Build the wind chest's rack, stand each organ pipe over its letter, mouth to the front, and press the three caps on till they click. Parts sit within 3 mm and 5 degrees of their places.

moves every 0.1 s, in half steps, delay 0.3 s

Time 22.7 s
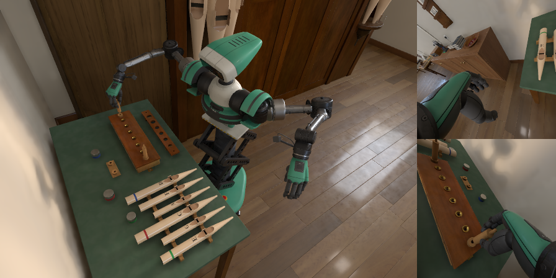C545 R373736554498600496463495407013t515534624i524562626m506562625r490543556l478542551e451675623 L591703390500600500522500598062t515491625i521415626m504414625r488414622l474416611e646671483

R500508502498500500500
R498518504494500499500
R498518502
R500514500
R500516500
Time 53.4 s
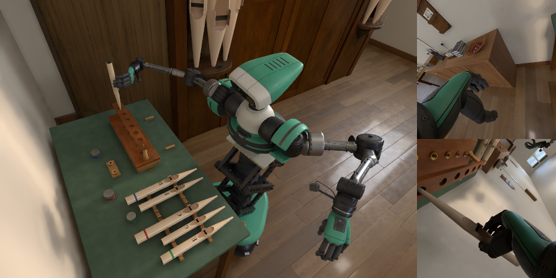C545 R381692544418498443556506418023t515527624i521565626m504565625r488564622l473561609e487696577 L608703335500600500534500594062t515491625i521415626m504414625r488414622l474416611e673671420

R502538500
R502528500
R500522500
R500518500
R500510498
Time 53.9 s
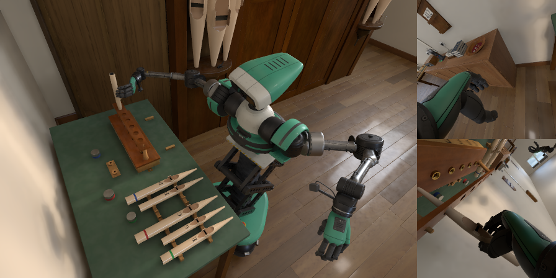C545 R381707544418498443556506418023t515527624i521565626m504565625r488564622l473561609e487698577 L608703335500600500534500594062t515491625i521415626m504414625r488414622l474416611e673671420

hold
hold
hold
Rt500509498i500495499m500498500r500499500
Rt500501500i500499500m500499500r500499500
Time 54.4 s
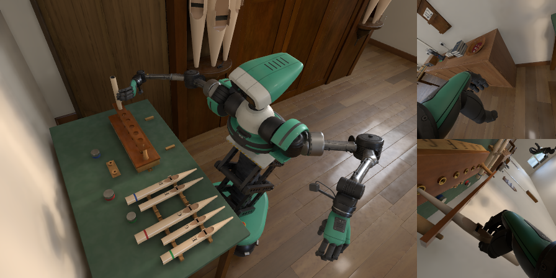C545 R381711544418498443556506418023t515527624i521565625m504565625r488564622l473561609e487698576 L608703335500600500534500594062t515491625i521415626m504414625r488414622l474416611e673671420

Rt500499500i500501500m500501500r500501500l500501500
Rt500499500i500502500m500502500r500502500l500502500
Rt500499500i500502500m500503500r500503500l500503500
Rt500498500i500503500m500503500r500503500l500504500
Rt500494500i500506500m500506500r500507500l500509500
Rt500496500l500510500
Rl500509500
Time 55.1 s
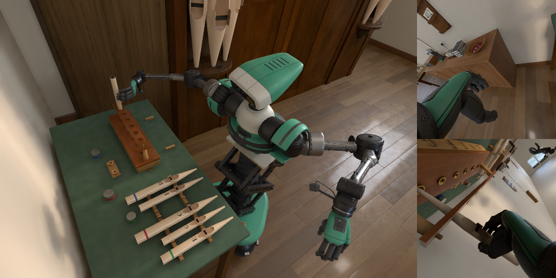C545 R381711544418498443556506418028t515525625i521567626m504568626r488567622l473564609e487698576 L608703335500600500534500594062t515491625i521415626m504414625r488414622l474416611e673671420

hold
hold
hold
R511500509
R530500523500500498500
R551498539500498498500e544528524
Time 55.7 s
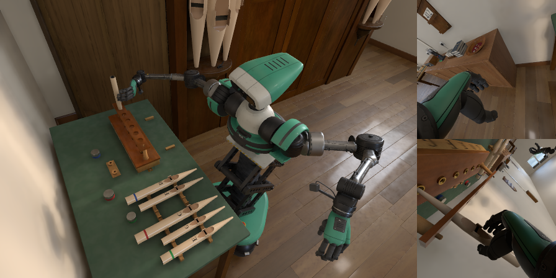C545 R381711544418498443556506418038t515520625i521573626m504573626r488573622l473575609e487698576 L608703335500600500534500594062t515491625i521415626m504414625r488414622l474416611e673671420

R566496550e558530527
R575500533503498492500e571526531
R581502495510498483500e581512534
R579504447516498475500e581498532
R573508406521500468500e570484527
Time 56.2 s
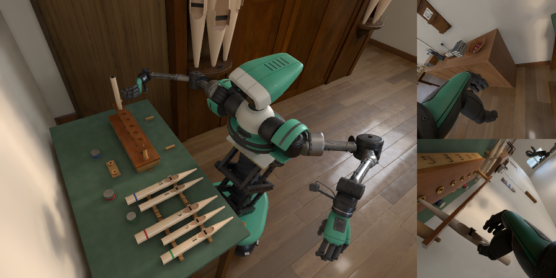C545 R390711551418499443557506418038t515520625i521573626m504573626r488573622l473575609e496703581 L608703335500600501534500594062t515491625i521415626m504414625r488414622l474416611e673671420

R567512382524500462500e550470521
R566512374526500460500e529456517
R566514372526500460500e509446511
R566514374526500460500e487444505
R566514374526500460500e464442497
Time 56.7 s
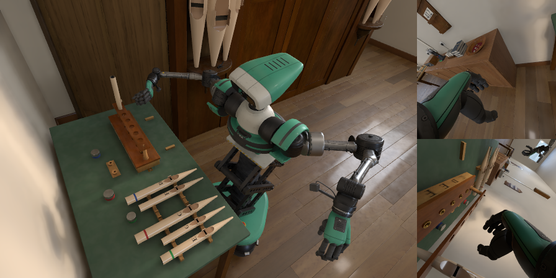C545 R409714536421526445558504418038t515520625i521573626m504573626r488573622l473575609e514701588 L608703335500600500534500594062t515491625i521415626m504414625r488414622l474416611e673671420

R564514373526500460500e447446489
R564516373526500462500e430454479
R564518373526502462500e415468468
R562514375523502466500e404482455
R564516375521502468500e395500440
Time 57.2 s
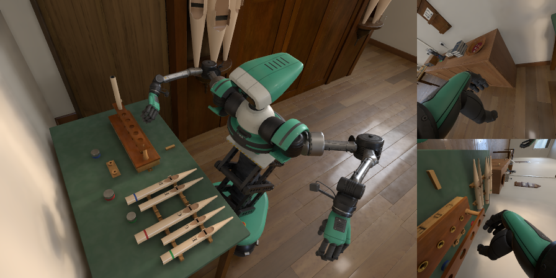C545 R427719503436564457558503419038t515520625i521573626m504573626r488573622l473575609e510686589 L608703335500600500534500594062t515491625i521415626m504414625r488414622l474416611e673671420

R562516375519502470500
R562514375519502474500
R564518377516502475500
R564518375514502479500
R562518375512502481500
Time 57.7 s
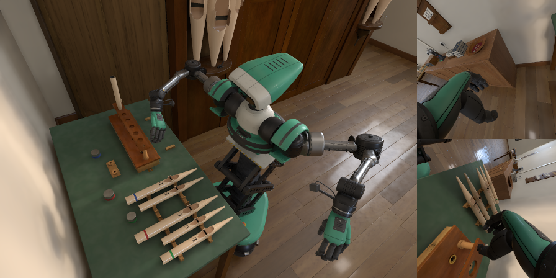C545 R444724470459587473558502419038t515520625i521573626m504573626r488573622l473575609e484683576 L608703335500600500534500594062t515491625i521415626m504414625r488414622l474416611e673671420

R562518375509500485500e437516376
R564518375507500487500e452508373
R564518375507502487500
R564518375507502487500
R564518375507500489500
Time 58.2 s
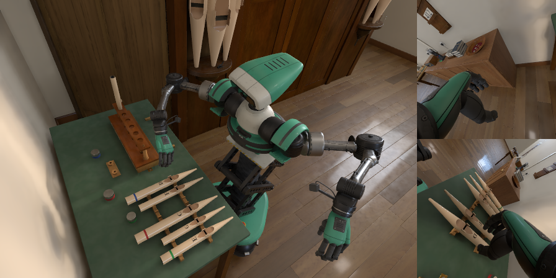C545 R461730437477596485558502418038t515520625i521573626m504573626r488573622l473575609e462689546 L608703335500600500534500594062t515491625i521415626m504414625r488414622l474416611e673671420

R562518375507500489500
R562520377507502489500
R557520383507502489500
R552518392505502488500
R545522410503500490500
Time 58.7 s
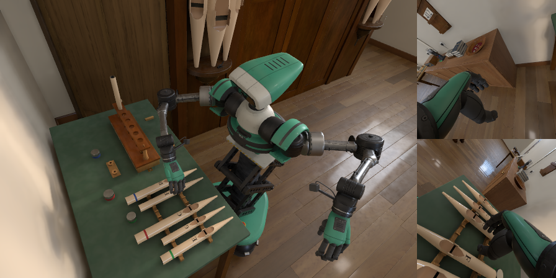C545 R479735405489599494558501418038t515520625i521573626m504573626r488573622l473575609e458692509 L608703335500600500534500594062t515491625i521415626m504414625r488414622l474416611e673670420

R535532429503500494500
R521542450500500496500
R511548471
R501544488498502500500
R498534498
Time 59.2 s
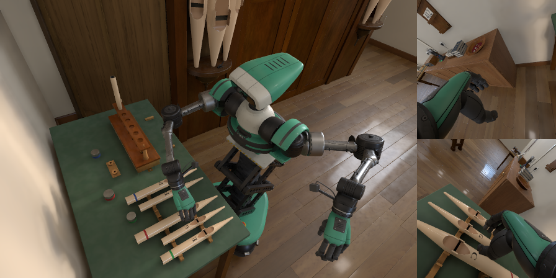C545 R493741379498600500558501418038t515520625i521573626m504573626r488573622l473575609e468696481 L608703335500600500534500594062t515491625i521415626m504414625r488414622l474416611e673670420

R496520500
R498508502500500500500
hold
hold
hold
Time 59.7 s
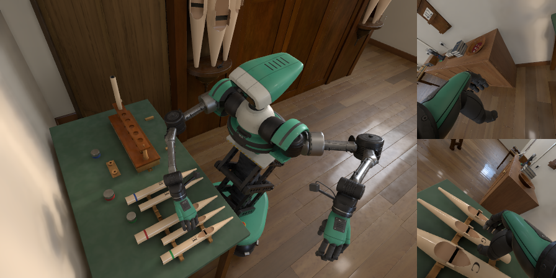C545 R494751375499600500557501418038t515520625i521573626m504573626r488573622l473575609e471700477 L608703335500600500534500594062t515491625i521415626m504414625r488414622l474416611e673670420

R500500500
R500502498
R503520494
R503536490498498498500
R503546492
R502542496
R500534500
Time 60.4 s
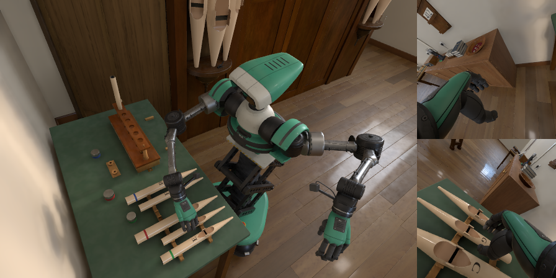C545 R494752375499600500557501418038t515520625i521573626m504573626r488573622l473575609e472701476 L608703335500600500534500594062t515491625i521415626m504414625r488414622l474416611e673670420

R500522500
hold
R500502500
R500500500
hold
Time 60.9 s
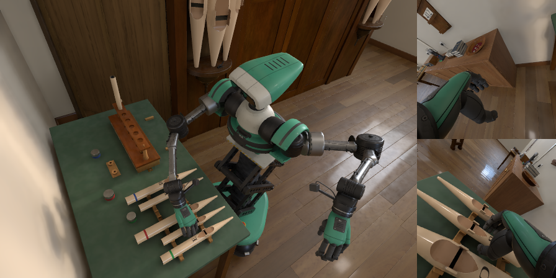C545 R495762373500600499558500418038t515520625i521573626m504573626r488573622l473575609e474706475 L608703335500600501534500594062t515491625i521415626m504414625r488414622l474416611e673670420

Rt500505500i500496500m500496500r500497500l500498500
Rt500507500i500493500m500494500r500494500l500496500
hold
Rt500501500r500494500l500495500
Rt501514496i500492497m500497498r500494500l500493500
Rt502528490i499486495m500494497
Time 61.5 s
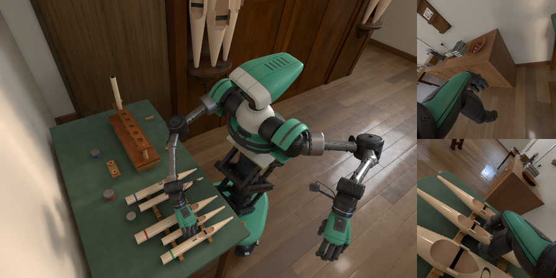C545 R495763373500600499558500418029t515525625i521569626m504568626r488569622l473573609e474706475 L608703335500600501534500594062t515491625i521415626m504414625r488414622l474416611e673670420

R500494502t503533487i499484494m500493496r500495498
R500474500i499484495m500493498r500493498
R500448500t503532487i499482494m500491497l500498500
R498424502r501493498
R495410508500500502500t501529489i500481494m501492497
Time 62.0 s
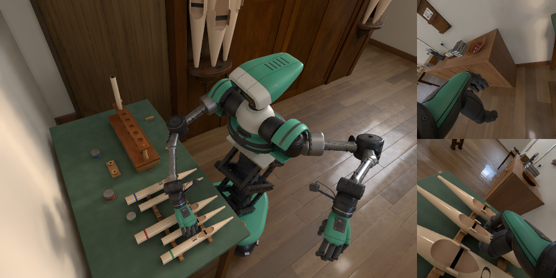C545 R495762374500600499558500418024t516528624i521567625m504567625r487566622l473565609e474706475 L608703335500600501534500594062t515491625i521415626m504414625r488414622l474416611e673670420

R484408525495500506500t500526491i500483495m501493498e467450529
R471414548493500511500t499524492i500485496m501494498r500496498
R453418574488500519500t498522493i500487497
R443418591486500523500t498520494m500495499r500496499
R438420603484500525500t498518495i500488497m500496499r501497499
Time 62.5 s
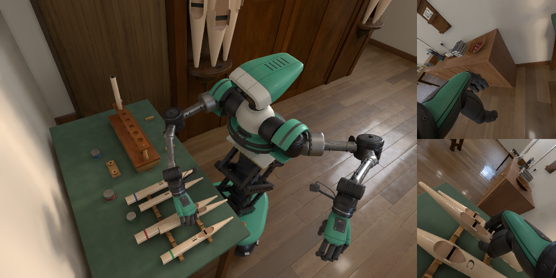C545 R493742377497600497558500418024t517528624i520568625m504566625r488565622l472564609e470697478 L608703335500600501534500594062t515491625i521415626m504414625r488414622l474416611e673671420

R440420603484500525500t498517495i500489497
R438422603486500525500t498517495i500490497m500497499
R438422601486500525500t498516495r500497499
R438422603486500525500t499517495
R438422603486500525500t499519494i500490497m500496498
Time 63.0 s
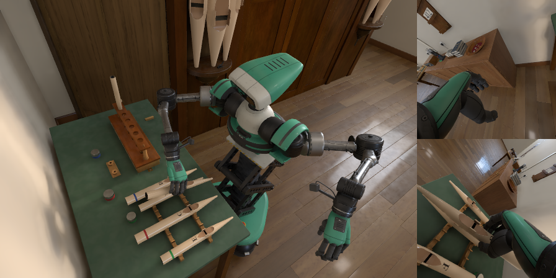C545 R477721400476596483558500418025t516527624i521567626m504567625r488565622l473564609e458686505 L608703335500600501534500594062t515491625i521415626m504414625r488414622l474416611e673671420

R436424603486500525500t500522493i500488497m500495498
R434428602483500527500t500523492i499487496r501496499
R432434604483500527500t500525491i499486496m500494498
R430438608483500527500t500525492
R429444610486500525500
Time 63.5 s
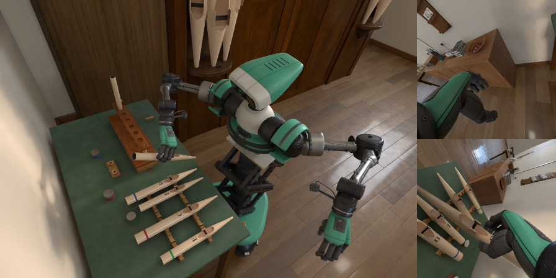C545 R460700427455584470557501418025t515527624i521567625m504567625r487566622l473564609e459682536 L608703335499600501534500594062t515491625i521415626m504414625r488414622l474416611e673671420

R427450612483500527500r500495498
R425458614483500527500t500523492
R423464613483500527500t500522493i500487497m501495499r500496499e583508584
R423470615483500527500e580512566
R421476615483500527500t499521494i500488497e573520553
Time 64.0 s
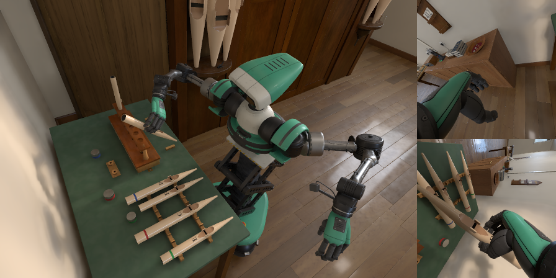C545 R442685455437565458557502418025t515527624i521567625m504567625r488566622l473564609e474682566 L608703335500600501534500594062t515491625i521415626m504414625r488414622l474416611e673671420

R421482615483500527500t499519494m500495498
R421482615483500527500t499518495i499489497
R419482615483500527500t499517495i499490497m500496498
R419484613483500527500t499516495m500497499e521530510
R421484611483500527500t499517495
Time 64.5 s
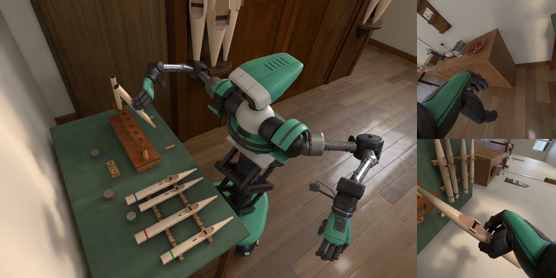C545 R421677485424541450556503417025t515527624i521567626m504567625r487566622l473564609e494686582 L608703335500600501534500594062t515491625i521415626m504414625r488414622l474416611e673671420

R423484609483500527500t499519495i500489497m500496499
R430488600486500525500t499522493i500487496m500495498
R438490587486502521500t500523492
R449500570490502517500e481510488
R461512553493502513500r500495498
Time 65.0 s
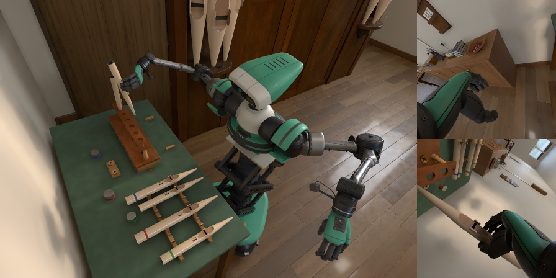C545 R400673515418514445556503417025t515527624i521567626m504567625r487566622l473564609e499692585 L608703335500600501534500594062t515491625i521415626m504414625r488414622l474416611e673671420

R477526532495500508500
R488536517498500504500t500524492i499486496m501494498
R495532506r501496499
R500524500
R502512500m500495499
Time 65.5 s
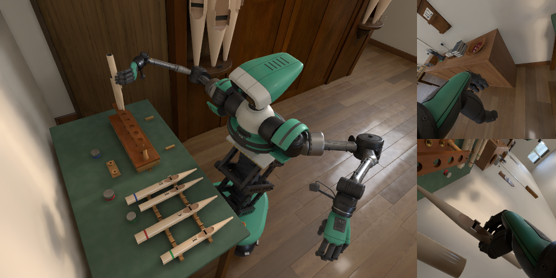C545 R390675529417500445555503417025t515527624i521567625m504567625r487566621l473564609e496694582 L608703335500600500534500594062t515491625i521415626m504414625r488414622l474416611e673670420

R502504500t500523493i500487496
hold
Rt499522493
R500502500t499520494i500488497
R498514504502500502500m500496499
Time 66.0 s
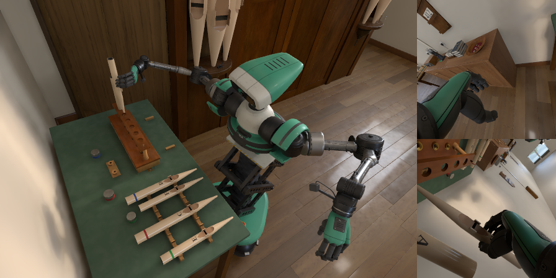C545 R390680530416500445555504416025t515527624i521567625m504567625r488566622l473564609e497695583 L608703335500600500534500594062t515491625i521415626m504414625r488414622l474416611e673670420

R495532510502498504500i499489497
R495548508502498504500t499519495
R498562504r500496499
R500570502e506516501
R502572500t499518495e502522498
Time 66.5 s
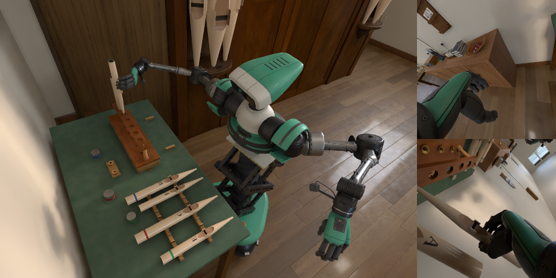C545 R389684531417499445555505417025t515527624i521567626m504567625r488566622l473564609e497695583 L608703335500600501534500594062t515491625i521415626m504414625r488414622l474416611e673670420

R502562500e504518498
R500548500t499517495i500490497e504504500
R500538500m500497499e502502500
R500530498e498508498
R500522500e500506498
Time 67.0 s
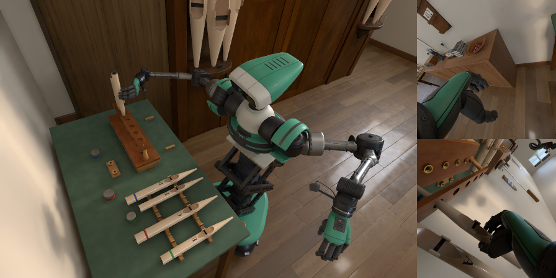C545 R389702531417498445555506417025t515527624i521567625m504567625r488566622l473564609e498699583 L608703335500600500534500594062t515491625i521415626m504414625r488414622l474416611e673670420

R502516500t499519494m500496498
R502510500
Ri500489497
Rt500521494i500488497
Rt500523493m500495499r500495498
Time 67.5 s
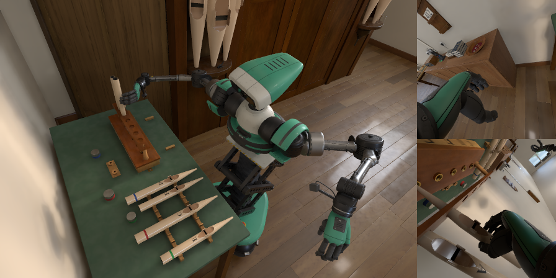C545 R389708531417499445555506417025t515527624i521567625m504567625r488566622l473564609e498700583 L608703335500600500534500594062t515491625i521415626m504414625r488414622l474416611e673671420

Rt500518495i499490497m500496499r500496499
Rt500506499i500497499m500499500r500499500
Rt500499500i500501500m500501500r500501500l500501500
Rt500499500i500501500r500501500l500502500
Rt500498500i500502500m500502500r500502500l500503500
Rt500498500i500502500m500503500r500503500l500503500
Rt500494500i500505500m500506500r500507500l500507500
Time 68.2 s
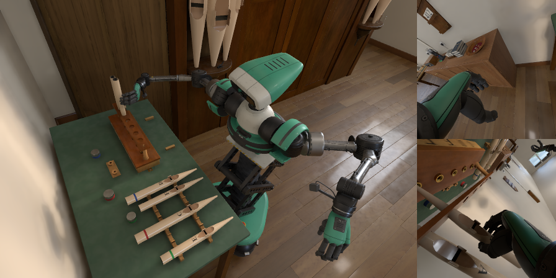C545 R389709531417499445555506417028t515525625i521568625m504568625r487567622l472564609e498700583 L608703335500600500534500594062t515491625i521415626m504414625r488414622l474416611e673671420

Rt500495500l500511500
Rl500509500
Rt500499500
R504500502
R521500514
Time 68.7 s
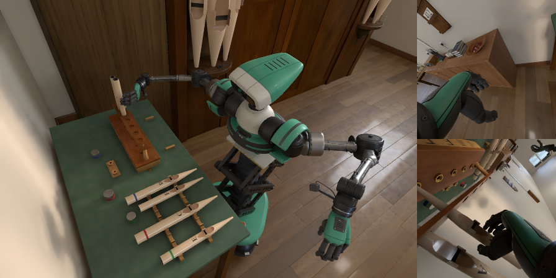C545 R389709531417499445555506417039t515520625i521573625m504574625r487574622l472574610e498700583 L608703335500600500534500594062t515491625i521415626m504414625r488414622l474416611e673671420

R542498528498502500500
R563498540498502498500
R575496539500500496500
R572494503509496489500
R563492454518490482500e541476516
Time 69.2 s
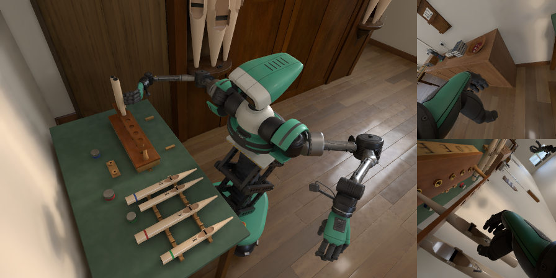C545 R395709535416499446554506416040t515519624i521574625m504574625r487574622l472577610e502701584 L608703335500600501534500594062t515491625i521415626m504414625r488414622l474416611e673671420

R545492404525486472500e501460508
R530492376529482469500e466448499
R523488364529480467500e439440490
R525496362531482465500e424452479
R529494362531484467500
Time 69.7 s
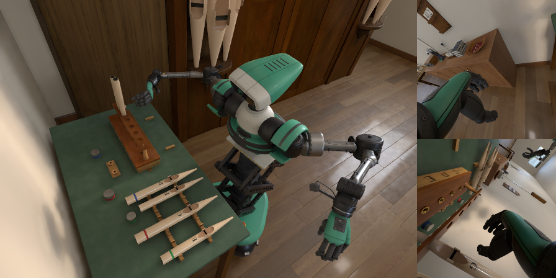C545 R410708525421519441561507421040t515519625i521574625m504574625r487574622l472577610e515698589 L608703335500600500534500594062t515491625i521415626m504414625r488414622l474416611e673671420

R533500362531486467500
R539506365529490465500
R545514368529494465500
R550522370529500467500
R556528375529504467500
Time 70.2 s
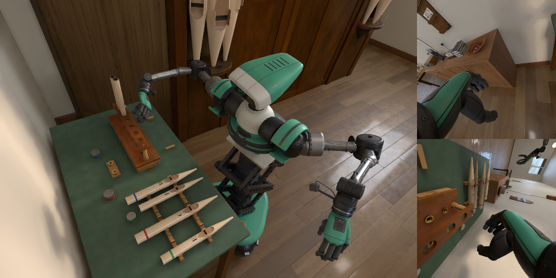C545 R418708488442557442574507433040t515519625i521574625m504574625r487574622l472577610e495685583 L608703335500600500534500594062t515491625i521415626m504414625r488414622l474416611e673671420

R563534379527508466500
R569542386527510466500e434502413
R573548390527514468500
R574552394527516470500
R578558397527518470500
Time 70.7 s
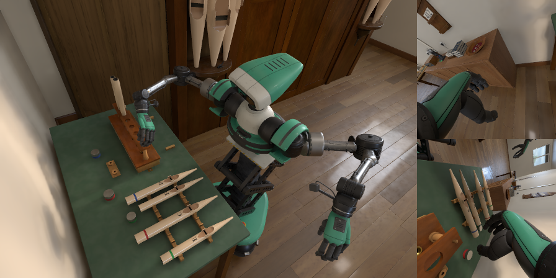C545 R434717455464585461574500433040t515519625i521574625m504574625r487574622l472577610e472685563 L608703335500600500534500594062t515491625i521415626m504414625r488414622l474416611e673671420

R576556399527518470500
R569552406525516474500
R560550417520516478500e485504404
R548552436516512481500
R534554455511510485500
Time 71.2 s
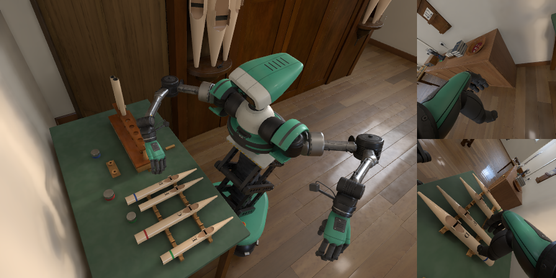C545 R454732428486598488564499423040t515519625i521574625m504574625r487574622l472577610e459687536 L608703335500600500534500594062t515491625i521415626m504414625r488414622l474416611e673671420

R519558474507506491500
R507552487
R502538496
R502526500
R500514500
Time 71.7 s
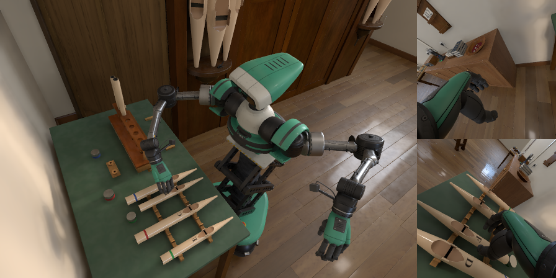C545 R465746415499600500557501418040t515519625i521574625m504574625r487574622l472577610e457690517 L608703335500600501534500594062t515491625i521415626m504414625r488414622l474416611e673670420

hold
hold
hold
R500518496
R503538490498498498500
R503548490
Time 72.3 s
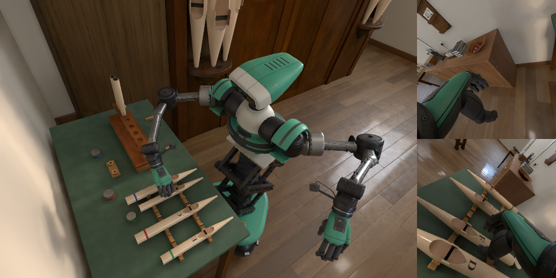C545 R465751415499600500557500418040t515519625i521574625m504574625r487574622l472577610e457693516 L608703335500600501534500594062t515491625i521415626m504414625r488414622l474416611e673670420

R498544496
R498534500
R502524500
R502510500
hold
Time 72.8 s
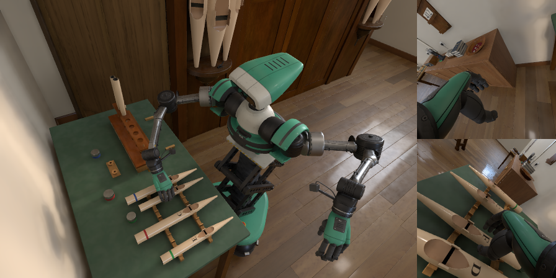C545 R465759413500600499558499418040t515519625i521574625m504574625r487574622l472577610e458697514 L608703335500600501534500594062t515491625i521415626m504414625r488414622l474416611e673670420

hold
hold
Rt500506500i500495500m500495500r500495500l500496500
hold
Rt500506500i500495500m500495500r500495500
Rt500501500r500495500l500495500
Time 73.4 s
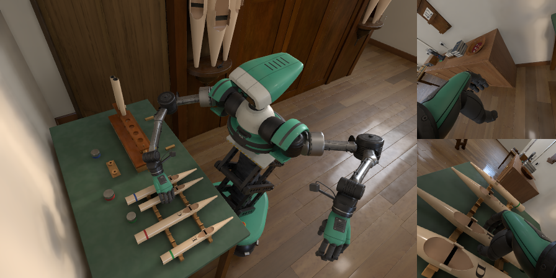C545 R465763413500600499558499418040t515519625i521574625m504574625r487574622l472577610e458698513 L608703335500600501534500594062t515491625i521415626m504414625r488414622l474416611e673670420

Rt501514496i500493498m500497499r500495500l500493500
Rt502528491i499486496m501494498
R500486500t503536486i499482494m501491497r501494498
R500462500t503533487r501493498
R500434500i499481494m500490496l500498500
